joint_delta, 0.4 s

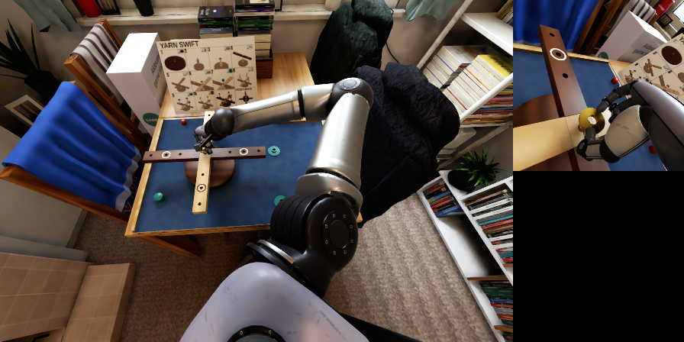R joints 123 79 40 118 56 41 -110, 490 -257 140, 6 21 -98, 98 -19 2, 16, tips 14 19 91, 15 58 92, 5 38 53, -8 36 47. Torso joints 748. Base. Head -52 59. Camera 92 -55 665, 32 -40 -86, -78 -62 0

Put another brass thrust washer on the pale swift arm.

R498533495487545433468485t500504498i500495498m500500500r500500500 B500500500 E500500
